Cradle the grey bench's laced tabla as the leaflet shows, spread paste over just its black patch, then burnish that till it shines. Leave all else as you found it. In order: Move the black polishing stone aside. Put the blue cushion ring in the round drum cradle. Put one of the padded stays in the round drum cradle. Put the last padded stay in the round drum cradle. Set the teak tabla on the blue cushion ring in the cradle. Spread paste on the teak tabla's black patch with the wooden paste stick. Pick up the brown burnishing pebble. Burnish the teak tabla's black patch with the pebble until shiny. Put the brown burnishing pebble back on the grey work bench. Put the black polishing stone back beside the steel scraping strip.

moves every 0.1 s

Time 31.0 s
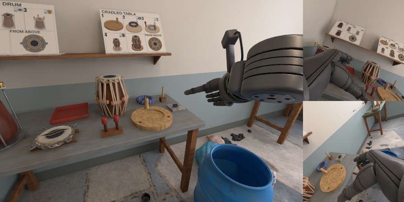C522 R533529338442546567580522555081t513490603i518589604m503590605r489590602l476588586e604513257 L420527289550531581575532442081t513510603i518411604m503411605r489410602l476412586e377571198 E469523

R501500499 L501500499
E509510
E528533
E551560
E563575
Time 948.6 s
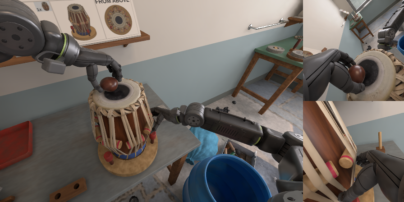C542 R494609336424557469462500592081t514492602i518589604m503590605r490590602l476588585e603586292 L469552327510599510430514430048t513491605i518431605m503431606r489431602l477430592e388528264 E486543

Lt500496500i500505500m500505500r500505500l500505500
Lt500501500i500505500m500501500r500505500
Lt500499500i500500499r500504500l500504500
Lt501487499i500505500m500504499
Lt502473495i499511498m500507498
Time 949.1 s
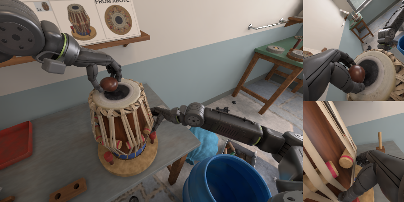C542 R494609336424557469462500592081t514492602i518589604m503590605r490590602l476588585e603586292 L469552327510599510430514430044t513489605i518433605m503432606r489437602l477435592e388528264 E486543

Lt503466490i499517497m500510497
Rt501501500 Lt502468491
Lt502468490i499520496m501514497r500503500l500503500
Lr501505499
Lt501473492i500519496m501513497
Lt500478495i500515498m501511498
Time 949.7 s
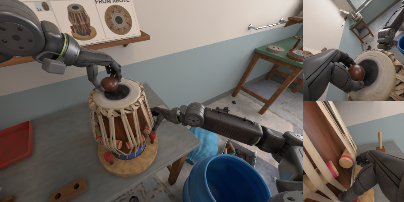C542 R494609336424557469462500592081t514493602i518589604m503590605r490590602l476588585e603586292 L469552327510599510430514430042t514487604i518433605m503432605r489438602l477438592e388528264 E486543

Lr500502500
hold
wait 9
L499501499
L499502499
Rt500501501
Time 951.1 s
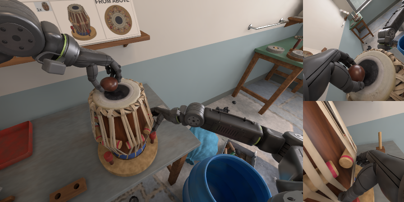C542 R494609336424557469462500592081t514493602i518589604m503590605r490590602l476588585e602586293 L469552327510599510430515430042t513488604i518434605m503432605r489438602l477438592e388528264 E486543

L508502507t500475494r500503499
L524502523t500472493i499516497m501511498
L526502525t500468491i499518496m501512497r501503499
L512502510t501467490
Rt502501500 L487502486500500500500
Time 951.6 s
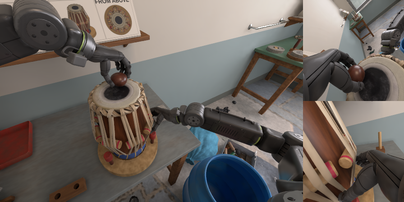C542 R494609336424557469462500592081t513493603i518589604m503590605r490590602l476588585e602586292 L475552334510599510430514430042t512488604i518434605m503433605r490439602l477438592e394527271 E486543

L466502465
Rt500498501 L461502461
L470502470
Rt500498500 L493502493
L519502519
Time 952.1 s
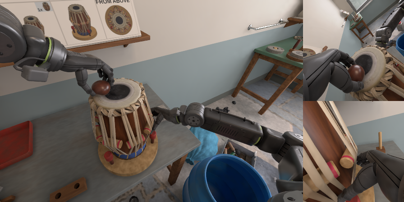C542 R494609336424557469462500592081t513490604i518589604m503590605r490590602l476588585e603586293 L464552323511599511430515430042t512487604i518434605m503432605r490438602l477438592e384531260 E486543

L537502536
L545503543
Rt501501500 L530503527
Rt500501500 L499502497
Rt500499500 L470502470
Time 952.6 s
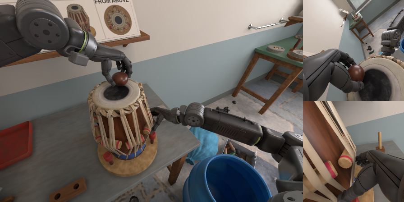C542 R494609336424557469462500593081t513491603i518589604m503590605r490590602l476588585e602586292 L474552333510599510430514430042t512487604i518434605m503432605r490438602l477438592e394529272 E486543

L453502454
L460502461
L483502483
L510502509
L532502531
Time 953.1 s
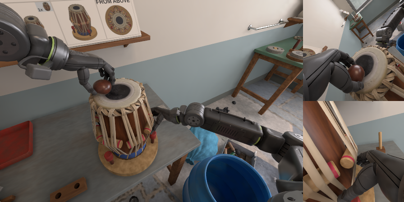C542 R494609336424557469462500593081t513489603i518589604m503590605r490590602l476588585e603586293 L466552325510599510430515430042t512487604i518434605m503432605r490438602l477438592e385532262 E486543

L539503537
L535503532t503468490m501513497r500503500
L514502512
L487502485
L464502464
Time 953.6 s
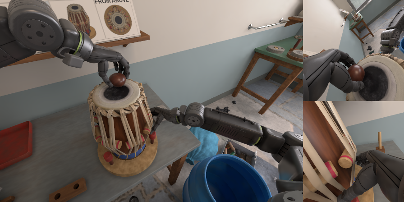C542 R494609336424557469462500593081t513489603i518589604m503590605r490590602l476588585e602586292 L472552331510599510430514430042t513487604i519434605m503432605r489438602l477438592e392531271 E486543

L452502452
L465502465
L495502495
L525502524
L544502542
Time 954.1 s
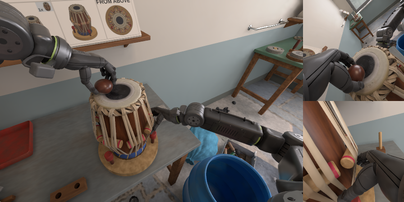C542 R494609336424557469462500593081t513489603i518589604m503590605r490590602l476588585e603586293 L467552327510599510430514430042t513487604i519434605m503432605r489439602l477438592e386533264 E486543

L541503538
L524503521
L498503497
L474502474
L462502462
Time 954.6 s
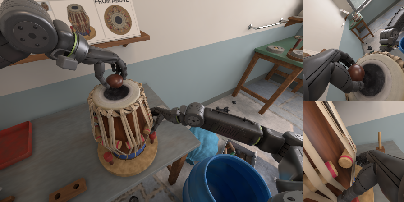C542 R494609336424557469462500593081t513489603i518589604m503590605r490590602l476588585e602586292 L470552329510599510430514430042t513487604i519434605m503432605r489438602l477438592e391533270 E486543

L460502460
L478502478
L507502507
L533502532
L547503546
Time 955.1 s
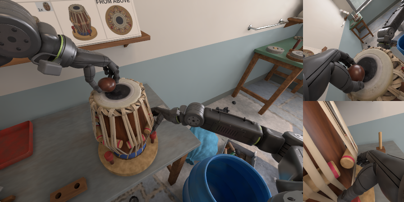C542 R494609336424557469462500593081t513489603i518589604m503590605r490590602l476588585e603586293 L469552329510599510430514430042t513487604i519434605m503432605r489438602l477438592e387534266 E486543

L536503533
L507503505
L487502485
L483503483
hold
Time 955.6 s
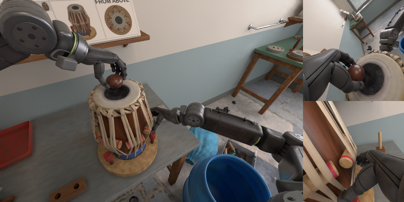C542 R494609336424557469462500593081t513489603i518589604m503590605r490590602l476588585e603586293 L471552331510599510430515430042t513487604i519433605m503432605r489438602l477438592e391534271 E486543

hold
hold
hold
hold
hold
Li498519496r501504499
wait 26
Lt501468491m501513498
hold
hold
L497502497
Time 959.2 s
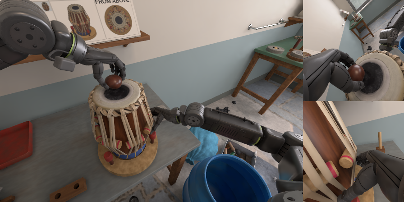C542 R494609336424557469462500593081t513489603i518589604m503590605r490590602l476588585e602586293 L471552331510599510430515430042t513487604i518433605m504432605r490438602l477438592e390534270 E486543

L484502484499500501500
L469503470
L472503473
L487502488499500501500
L514502513
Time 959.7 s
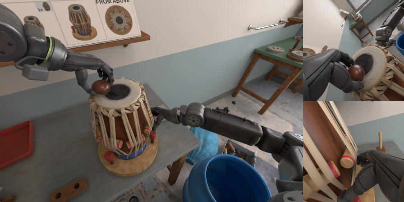C542 R494609336424557469462500593081t513489603i518589604m503590605r490590602l476588585e603586293 L464552324510599510430514430042t513487604i518433605m504432606r489438602l477438592e385536263 E486543

L533502532
L539503538
L533503531
L507502505
L480502478
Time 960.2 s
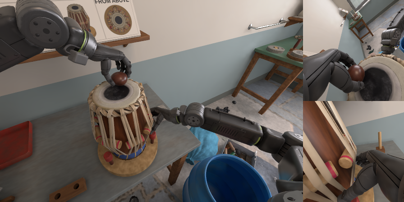C542 R494609336424557469462500593081t513489603i518589604m503590605r490590602l476588585e602586292 L475552335509599509430512430042t513487604i518434605m504432606r490439602l477438592e395534275 E486543

L459502459
L453502454
L475502475
L505502505
L532502531
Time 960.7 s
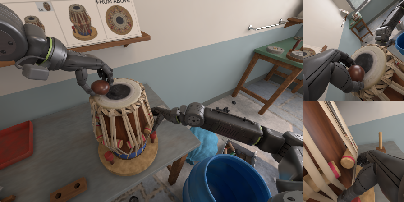C542 R494609336424557469462500593081t513489603i518589604m503590605r490590602l476588585e603586293 L464552324510599510430514430042t513488604i518434605m504432606r490439602l477438592e385537264 E486543

L543502542
L534503532
L516503514
L490502488
L469502469
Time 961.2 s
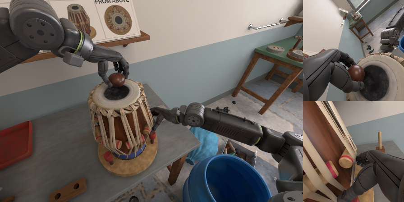C542 R494609336424557469462500593081t513489603i518589604m503590605r490590602l476588585e602586292 L472552332509599509430513430042t513487604i518434605m504432606r490439602l477438592e393536274 E486543

L460502461
L464502464
L490502489
L519502518
L541502539
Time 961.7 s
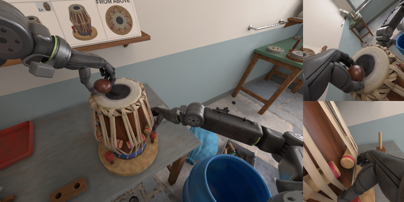C542 R494609336424557469462500593081t513489603i518589604m503590605r490590602l476588585e603586293 L467553327509599509430513430042t513488604i518435605m504433606r490439602l477438592e387538267 E486543

L547503545
L526503524
L497502496
L470502470
L457502458
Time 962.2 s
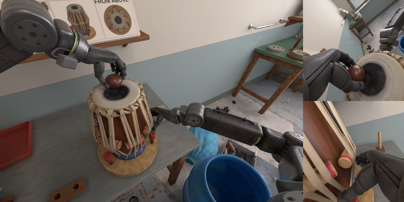C542 R494609336424557469462500593081t513489603i518589604m503590605r490590602l476588585e602586292 L469553330509599510430513430042t513488604i518434605m504432606r490439602l477438592e392538273 E486543

L465502466
L484502483
L511502509
L531502529
L539502538
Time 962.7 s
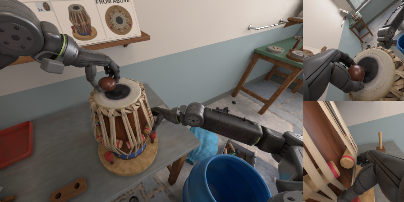C542 R494609336424557469462500593081t513489603i518589604m503590605r490590602l476588585e603586293 L469553330509599509430513430042t513488604i518434605m504433606r490439602l477438592e389539270 E486543

L535503533
L509502508
L481502479t501467490m501512497r500502500
L459502459
L452502453
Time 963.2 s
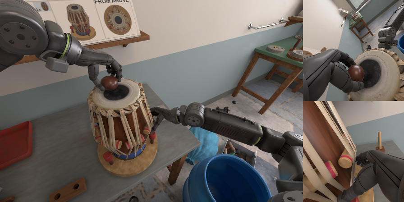C542 R494609336424557469462500592081t513489603i518589604m503590605r490590602l476588585e602586292 L467553327509599510430514430042t512487604i518434605m504432606r489438602l477438592e389540271 E486543

L474502475
L506502505
L533501532
L544502542
L533502530
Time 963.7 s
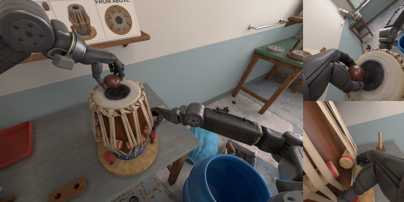C542 R494609336424557469462500593081t513489603i518589604m503590605r490590602l476588585e602586293 L472553333509599509430512430042t512487604i518434605m504432606r489438602l477438592e391540273 E486543

L512502509
L485502484
L467502467
L463502464
L471502471
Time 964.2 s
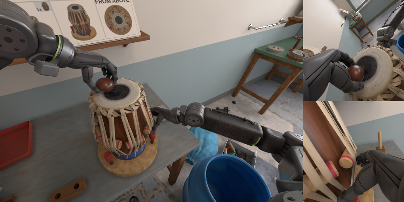C542 R494609336424557469462500593081t513489603i518589604m503590605r490590602l476588585e602586293 L466553326509599510430514430041t512487604i518434605m504432606r489438602l477438592e387541269 E486543

L497502497
L523502522
L541502540
L545502543
L520502517
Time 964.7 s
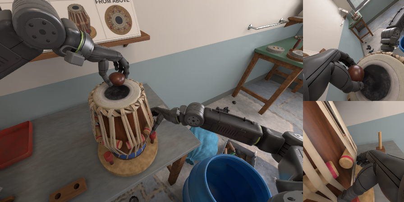C542 R494609336424557469462500593081t513489603i518589604m503590605r490590602l476588585e602586293 L473553334509599508430512430041t512487604i518434605m504432606r489438602l477438592e395541277 E486543

L487502485t503467490m500513497r501504500
L461502461
L452502452
L470502471
L498502498
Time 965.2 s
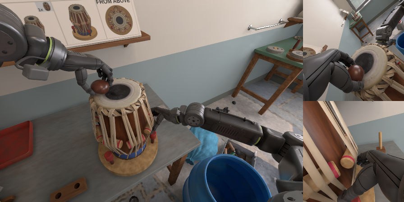C542 R494609336424557469462500593081t513489603i518589604m503590605r490590602l476588585e603586293 L463553324510599510430514430041t513487604i518434605m503432606r489438602l477438592e386543267 E486543

L525502524
L539502537
L534502532
L518503516
L491502490
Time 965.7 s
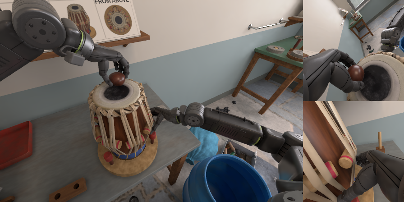C542 R494609336424557469462500593081t513489603i518589604m503590605r490590602l476588585e602586292 L473553334509599509430513430041t513487604i518434605m503432606r489439602l477438592e395542277 E486543

L470502470
L462502463
L467502468
L493502493
L521502520
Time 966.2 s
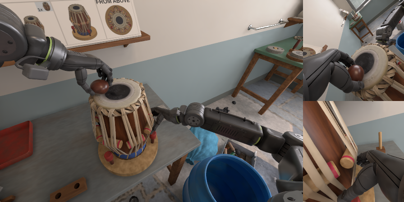C542 R494609336424557469462500593081t513489603i518589604m503590605r490590602l476588585e603586293 L463553324510599510430514430041t513487604i518434605m503432606r489439602l477438592e386544267 E486543

L541502540
L546503544
L521502518
L488502486
L461501461i499517497r501505499
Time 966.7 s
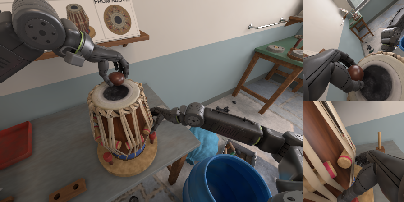C542 R494609336424557469462500593081t513489603i518589604m503590605r490590602l476588585e602586292 L471553332509599509430513430040t514486604i518435605m503433605r489438602l477438592e394543277 E486543

L453501453
L476502476
L506502505
L520501518
L516501514t500467489i500517496m500514497
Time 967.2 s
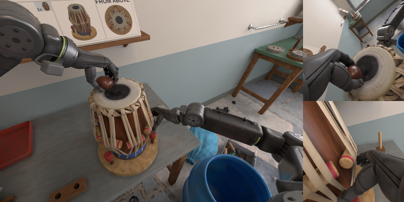C542 R494609336424557469462500593081t513489603i518589604m503590605r490590602l476588585e602586292 L467554329509599509430513430032t515482604i517440605m504435605r489438602l477438592e389545271 E486543

Li500516496m500516496r501507498l500505500
L500498498t498472490i500514496
Lt497479494i499508498m501513497r501507498
Lt500488496i499505499m500507499r501503500l500504500
Lt501501502i500502500r500500501l500501500
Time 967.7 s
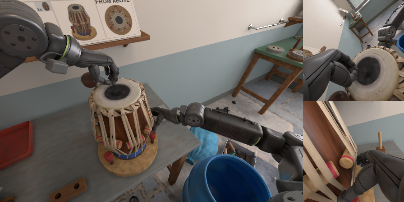C542 R494609336424557469462500593081t513489603i518589604m503590605r490590602l476588585e603586293 L468553329509599509430513430000t513460598i517451603m504449603r490444601l477444592e390545273 E486543

Lt502498500i500505499m500502500l500501500
Lt499512506i500496502m500500502r500503501l500504500
Lt499510506i500497503m500501503r500504500l500505500
Lt499508505i500498502m500501502r500504500l500505500
Lt500500502i500502501m500504501r500505500l500506500
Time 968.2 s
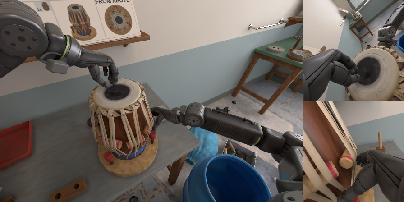C542 R494609336424557469462500593081t513489603i518589604m503590605r490590602l476588585e603586292 L468554329509599509430513430007t512470604i517449605m503450605r490447602l477449592e390545273 E486543

Lt500496500i500505500m500506499r500505500l500505500
Lt500495500m500505500r500505500l500506500
Lt500495500i500505500m500506500r500505500
Li500505500r500505500
Lm500501500r500505500
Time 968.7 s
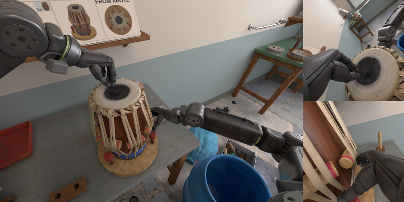C542 R494609336424557469462500593081t513489603i518589604m503590605r490590602l476588585e603586292 L468554329509599509430513430000t512465605i518455606m503458606r490455602l477456592e390545273 E486543

Lt502485494i500508497m500504498
Lt502485495
Lt501493498i500504499m500503499
Lt501497499i499503499m500501499
Lt501498499i499503499
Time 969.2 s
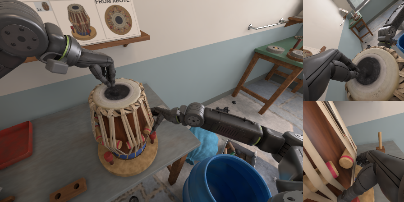C542 R494609336424557469462500593081t513489603i518589604m503590605r490590602l476588585e603586292 L468554329509599509430513430000t512463605i518456606m503458605r490457602l477456592e390545273 E486543

Lt500498500
Lt501496499
hold
Lt501496498
hold
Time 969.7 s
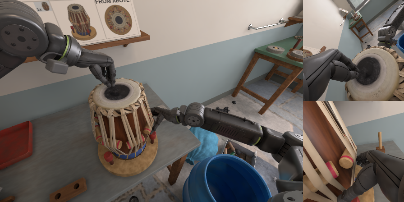C542 R494609336424557469462500593081t513489603i518589604m503590605r490590602l476588585e603586292 L468554329509599509430513430000t512463605i518455606m503458605r490457602l477456592e390545273 E486543

hold
Lt501496499i500504499
Lt501495499
hold
Lt501496499i499503499
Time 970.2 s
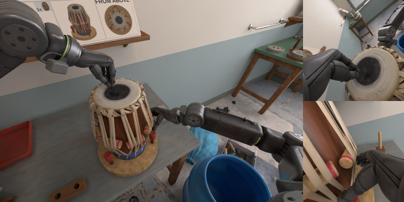C542 R494609336424557469462500593081t513489603i518589604m503590605r490590602l476588585e603586292 L468554329509599509430513430000t512463605i518456606m503458605r490457602l477456592e390545273 E486543

Lt501497499
hold
hold
hold
hold
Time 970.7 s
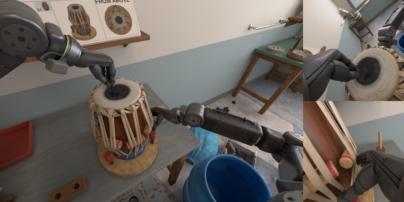C542 R494609336424557469462500593081t513489603i518589604m503590605r490590602l476588585e603586292 L468554329509599509430513430000t512463605i518456606m503458605r490457602l477456592e390545273 E486543

hold
hold
hold
Lt500497499i500502499
hold
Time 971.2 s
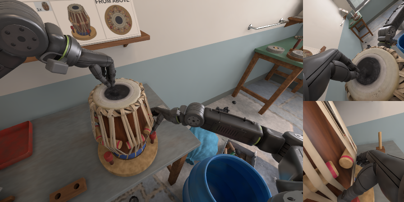C542 R494609336424557469462500593081t513489603i518589604m503590605r490590602l476588585e603586292 L468554329509599509430513430000t512463605i518456606m503458605r490457602l477456592e390545273 E486543

hold
Li500503499
Lt501496499
hold
hold
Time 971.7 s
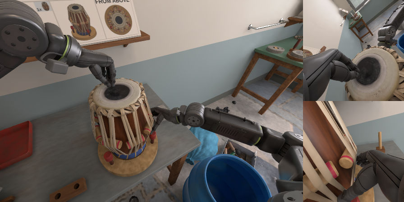C542 R494609336424557469462500593081t513489603i518589604m503590605r490590602l476588585e603586292 L468554329509599509430513430000t512463605i518456606m503458605r490457602l477456592e390545273 E486543

hold
hold
hold
hold
hold
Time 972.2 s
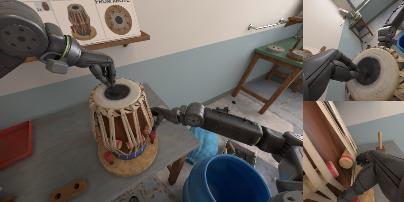C542 R494609336424557469462500593081t513489603i518589604m503590605r490590602l476588585e603586292 L468554329509599509430513430000t512463605i518455606m503458605r490457602l477456592e390545273 E486543

hold
hold
hold
hold
hold
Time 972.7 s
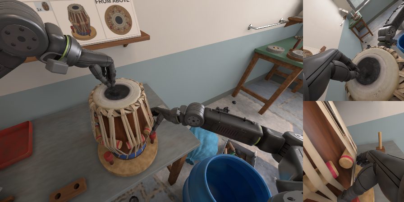C542 R494609336424557469462500593081t513489603i518589604m503590605r490590602l476588585e603586292 L468554329509599509430513430000t512463605i518455606m503458605r490457602l477456592e390545273 E486543

hold
hold
hold
hold
hold
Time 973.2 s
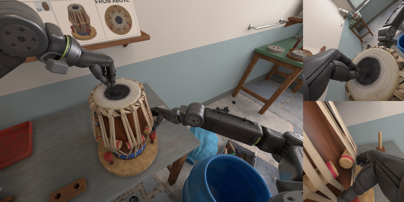C542 R494609336424557469462500593081t513489603i518589604m503590605r490590602l476588585e603586292 L468554329509599509430513430000t512463605i518455606m503458605r490457602l477456592e390545273 E486543

hold
hold
hold
hold
hold
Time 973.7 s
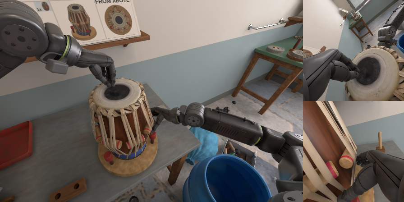C542 R494609336424557469462500593081t513489603i518589604m503590605r490590602l476588585e603586292 L468554329509599509430513430000t512463605i518455606m503458605r490457602l477456592e390545273 E486543

hold
hold
hold
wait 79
R501499499 L500498499
R506497501 L500490499t501499499i499501499m500499500r499498500l500498500e500488498
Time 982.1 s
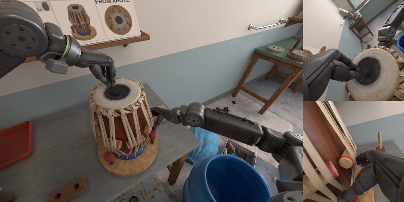C542 R494609336424557469462500593081t513489603i518589604m503590605r490590602l476588585e603586292 L468553329509599509430513430000t512463605i518455606m503458605r490457602l477456592e390545273 E486543

R512495504 L498481498t501500499r500499500l500499500e500480496
R518493507 L491476497502501502500t500507500i500494500m500493500r500493500l500494500e497473490
R522492508 L482476494504501504500t500514500i500487501m500488500r500486500l501491500e492475483
R521492507 L465484491509501508500t500519500i500484500m501487500r500483500l500486500e482478469
R517493506 L450492488512502511500t500520500i500483499m501485500r500482500l499485501e474489459
